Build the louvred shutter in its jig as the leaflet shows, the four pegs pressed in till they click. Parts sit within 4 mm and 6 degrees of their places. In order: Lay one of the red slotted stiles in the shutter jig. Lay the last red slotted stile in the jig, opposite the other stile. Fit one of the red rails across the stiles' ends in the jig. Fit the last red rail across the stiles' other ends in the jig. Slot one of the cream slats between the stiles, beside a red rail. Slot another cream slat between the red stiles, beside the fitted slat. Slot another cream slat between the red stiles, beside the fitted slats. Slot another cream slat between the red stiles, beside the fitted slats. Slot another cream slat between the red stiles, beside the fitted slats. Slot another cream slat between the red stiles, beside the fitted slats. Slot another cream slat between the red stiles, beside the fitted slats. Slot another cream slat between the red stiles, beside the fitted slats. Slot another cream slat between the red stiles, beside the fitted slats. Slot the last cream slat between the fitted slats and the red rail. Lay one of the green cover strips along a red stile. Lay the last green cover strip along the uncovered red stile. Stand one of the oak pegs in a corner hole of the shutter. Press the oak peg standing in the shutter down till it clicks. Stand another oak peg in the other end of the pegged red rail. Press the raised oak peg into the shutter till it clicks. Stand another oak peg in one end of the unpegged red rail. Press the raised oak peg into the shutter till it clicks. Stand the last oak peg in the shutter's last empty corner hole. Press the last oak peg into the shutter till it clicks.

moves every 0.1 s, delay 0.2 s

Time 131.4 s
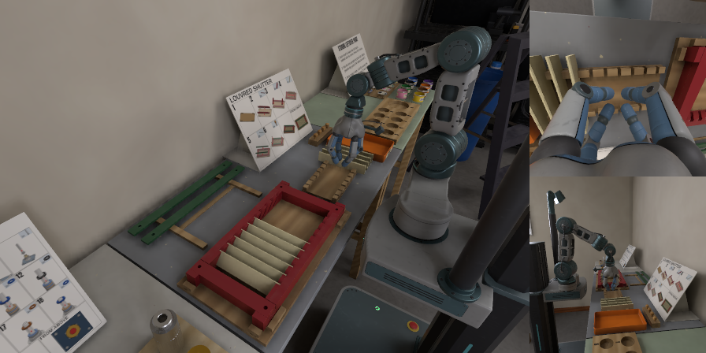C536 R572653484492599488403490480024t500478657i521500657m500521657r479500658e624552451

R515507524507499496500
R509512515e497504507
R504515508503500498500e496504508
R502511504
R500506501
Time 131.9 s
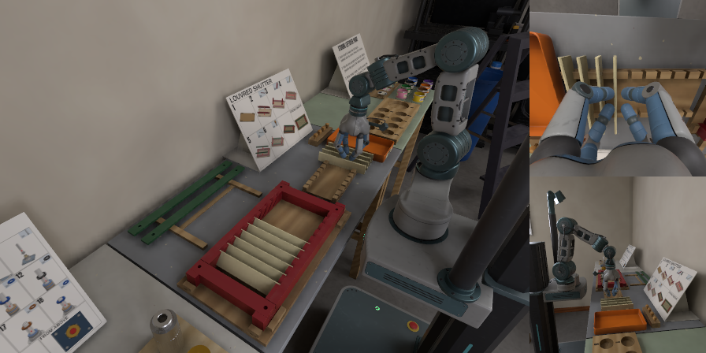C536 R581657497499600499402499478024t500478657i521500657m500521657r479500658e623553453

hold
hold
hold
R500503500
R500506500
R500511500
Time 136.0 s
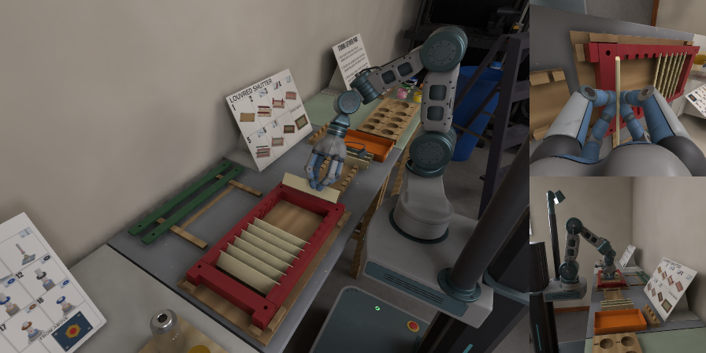C536 R541651440469583453409460491007t500487656i513500656m500513656r487500656e613553454

R479506465491501505500
R483508473494501504500
R487511480t500520487m500466474
R492510487498500502500
R496507493
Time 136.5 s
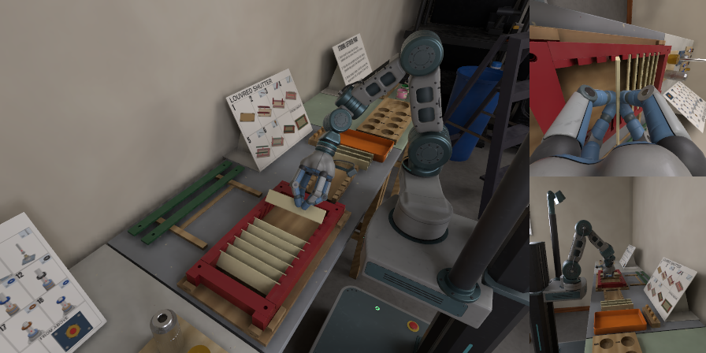C536 R529654422461572442413451498007t500487656i513500656m500513656r487500656e601556456

R498503497
hold
R500501499
hold
hold
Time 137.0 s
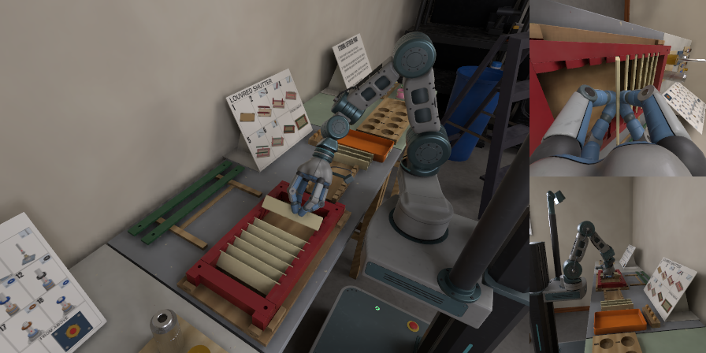C536 R527656419460571441413450499007t500487656i513500656m500513656r487500656e596557457

hold
R499500501
R499501500500501501500
R498503499
R498504498
R498504497
R498504496
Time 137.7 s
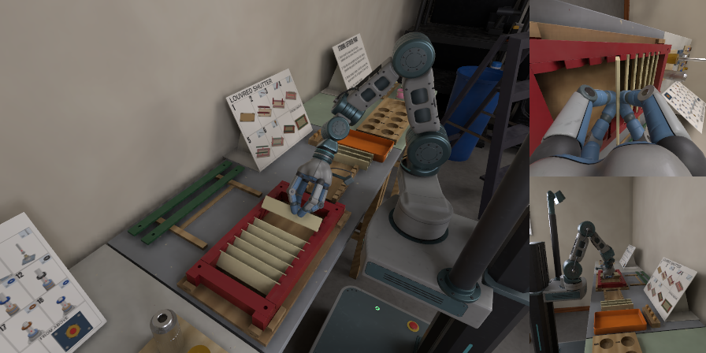C536 R526657419459570442414449499007t500487656i513500656m500513656r487500656e595557457

R498504496
R498504497
R498504497
R498504497
R498504496
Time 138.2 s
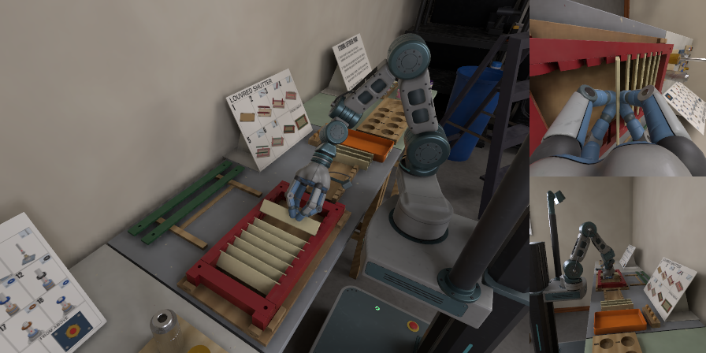C536 R525659417459570442414449499007t500487656i513500656m500513656r487500656e592558457

R498504496
R498504496
R497504497
R497504497
R498504497
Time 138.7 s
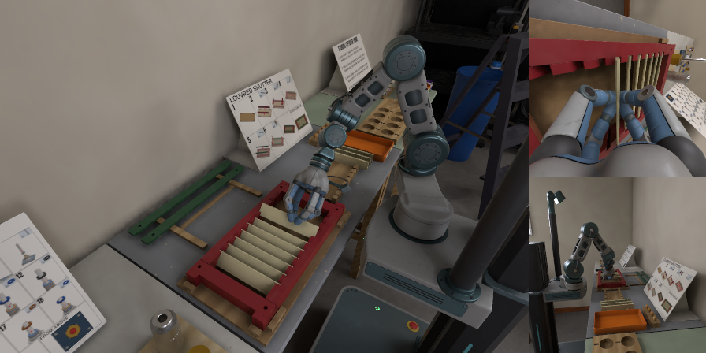C536 R524661415459570442414449499007t500487656i513500656m500513656r487500656e589559456

R498504497
R498504497
R498504496
R498504496
R498504497
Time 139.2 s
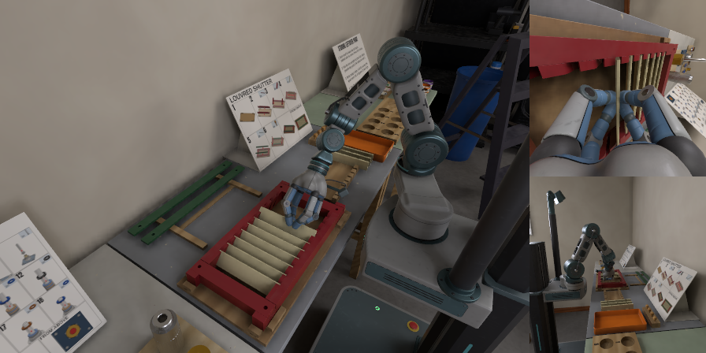C536 R523664414459570442414449499007t500487656i513500656m500513656r487500656e586560456

R498504497
R498504497t500519488m500466473
R499503497
R499501499
hold
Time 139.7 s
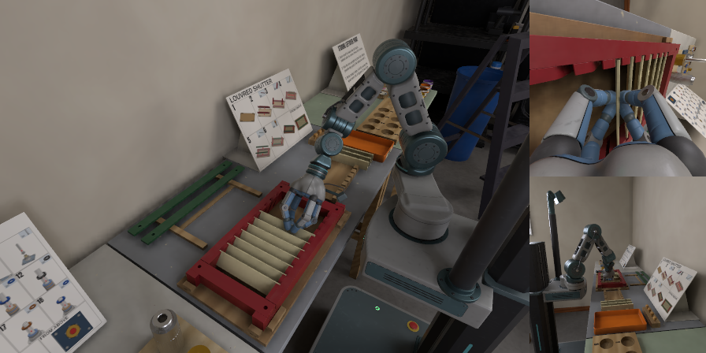C536 R521666412459570442414449499007t500487656i513500656m500513656r487500656e583561456

hold
Rt500513493i478500486m500476485r523500486
Rt500503498i494500497m500494497r506500497
Rt500498500i502500500m500502500r498500500
Rt500497500i503500500m500503500r497500500
Rt500494500i507500500m500507500r493500500
Rt500491501i509500500m500509500r491500500
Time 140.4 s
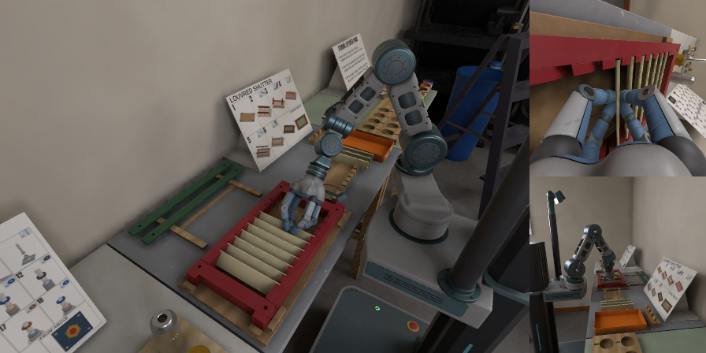C536 R521666412459570442414449499011t500485656i515500657m500515657r485500657e583561455

Rt500491501i509500500m500509500r491500500
Rt500496501i505500501m500505500r495500500
Ri501500501r499500501
R501498502m500500501
R504493506
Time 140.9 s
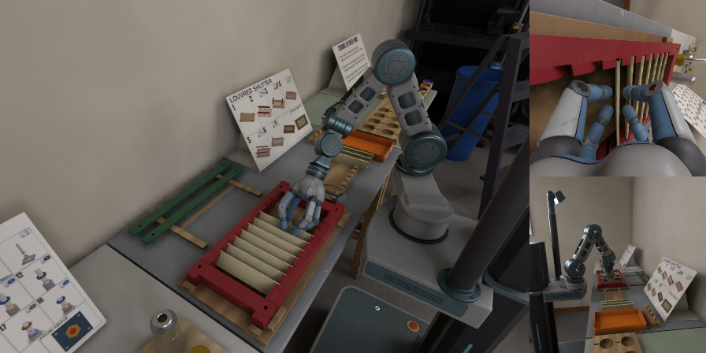C536 R521666412459570442414449499031t500475657i525500657m500525657r475500657e583561455

R509485513m500499500
R514478520t500501500i498500499m500498499r502500499
R518474529501500499500t500507497i488500495m500488495r512500495
R521476535503500497500t500501500i497500499m500498499r503500499
R525484540506499496500t500508496i488500494m500487494r513500494
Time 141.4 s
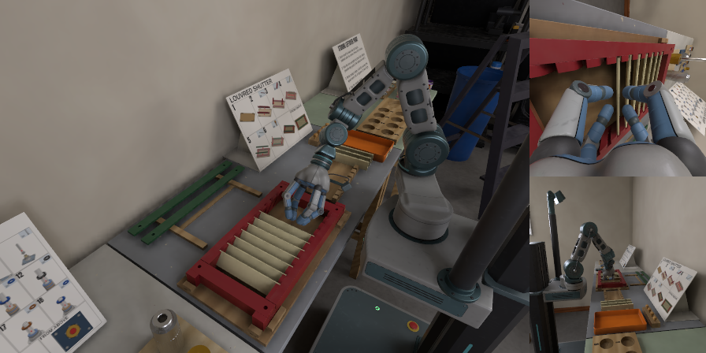C536 R526659418459570442414449499028t500476657i523500657m500524657r477500657e591558457

R527492542509499494500t500498501i503500501m500503501r498500501
R527496544510499493500t500505498i492500497m500492497r508500497
R527499544510499493500t500509496i486500493m500486493r514500493
R527500545511499493500t500497502i506500503m500506503r493500503
R527500545511499493500t500494504m500510505r489500505
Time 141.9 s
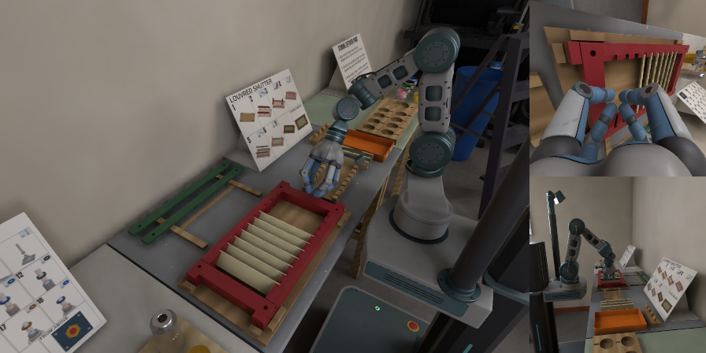C536 R541653440466581452410458493013t500482655i514500653m500514653r487500654e610554456

R528500544511499493500
R528500544511500493500
R527500545511500493500i502500501
R527500545511499492500
R527500545511499492500
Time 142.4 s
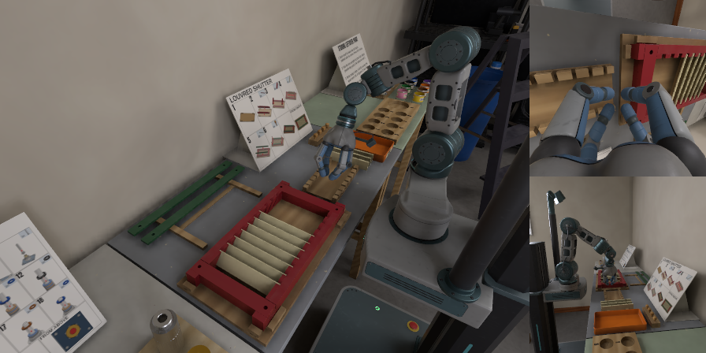C536 R557653463477592468405471485023t500479658i521500657m500521657r479500657e619553453

R528499544511500493500
R528499544512500493500
R527500544512499493500e506502502
R526500543511499493500
R525501539510500493500
